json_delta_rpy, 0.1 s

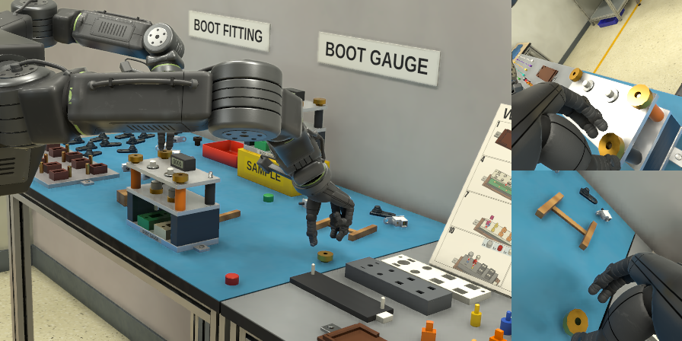R 586 -240 45, 0 0 -100, 99 11 0, 42, tips 13 13 105, 20 67 106, 5 67 105, -9 34 55, -18 33 50. L 442 90 157, 0 -1 -100, 35 94 -1, 27, tips 14 -19 105, 20 -57 105, 5 -58 105, -8 -34 55, -18 -33 49. Base. Camera -310 -1332 549, 54 80 -27, 83 -55 4

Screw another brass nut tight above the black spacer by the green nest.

{"right": {"position": {"x": 0.6, "y": -0.2, "z": -0.5}}, "left": {"position": {"x": 0.7, "y": -0.9, "z": -0.1}, "grip": 0.50, "thumb": {"thumb_x": -1.0, "thumb_y": -2.5, "thumb_z": -0.5}, "middle": {"middle_x": -0.2, "middle_y": 1.4, "middle_z": 0.2}}}
